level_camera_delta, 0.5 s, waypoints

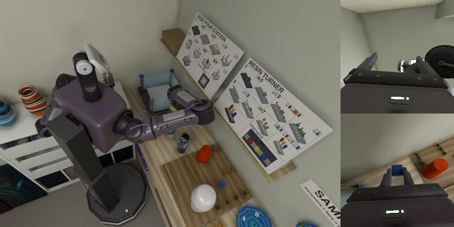R 266 956 752, 70 71 10, 10 4 -99, 30. L -325 745 826, 0 -100 0, -81 0 -59, 110. Base. Camera 1174, 7 78 63, 100 -9 0

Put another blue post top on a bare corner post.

R421483686497474499470 L499500500500500500500 B500500500
